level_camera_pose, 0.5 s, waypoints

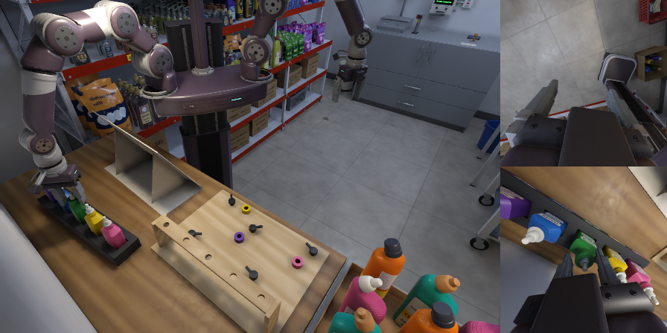R -555 630 598, 0 100 1, 99 -1 15, 45. L 384 466 1006, 0 100 0, -93 0 -36, 94. Base. Camera 762, 0 64 77, 100 -1 0
R361657399500600501599499515045 L596617502500600500407500464094 B500500500

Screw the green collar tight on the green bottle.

R361657399500600501532499595045
